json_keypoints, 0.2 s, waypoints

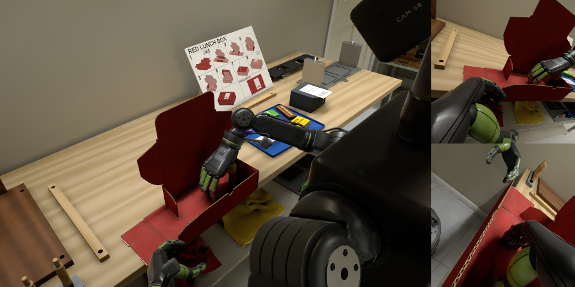R 450 -38 817, -1 1 -100, -4 100 1, 60, tips 14 9 124, 21 84 126, 4 84 125, -13 84 122, -28 87 109. L 320 187 849, 4 -86 -50, -100 -4 0, 60, tips 15 -9 124, 21 -84 125, 4 -84 125, -13 -85 122, -28 -87 109. Base. Camera -58 435 1482, 61 -54 -58, -68 -73 -3
{"right": {"points": [451.9, -39.0, 937.3, 451.7, -78.0, 817.0, 448.6, 1.9, 817.7], "thumb": [14.0, 9.3, 124.3], "index": [20.5, 84.2, 125.5], "middle": [3.7, 84.3, 125.2], "ring": [-12.6, 84.2, 122.0], "little": [-27.5, 87.1, 109.4]}, "left": {"points": [315.0, 291.1, 909.4, 279.7, 185.8, 849.0, 359.5, 189.2, 849.2], "thumb": [15.4, -9.5, 123.9], "index": [21.4, -84.2, 125.4], "middle": [3.9, -84.3, 125.2], "ring": [-12.7, -84.9, 121.8], "little": [-27.7, -87.0, 109.1]}, "base": [0.0, 0.0, 0.000]}

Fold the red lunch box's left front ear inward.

{"right": {"points": [451.9, -40.5, 928.6, 450.3, -80.7, 808.4, 447.4, 0.8, 808.8], "thumb": [15.3, 9.0, 124.7], "index": [21.1, 84.2, 125.6], "middle": [3.7, 87.2, 126.2], "ring": [-12.6, 84.3, 122.0]}, "left": {"points": [312.0, 265.5, 908.8, 276.1, 160.0, 848.9, 356.1, 163.2, 848.9], "thumb": [15.3, -9.9, 124.7], "index": [21.4, -84.4, 125.5], "middle": [3.9, -84.1, 125.1], "ring": [-12.8, -84.8, 121.8], "little": [-27.6, -87.0, 109.1]}, "base": [-0.2, 0.1, 0.000]}
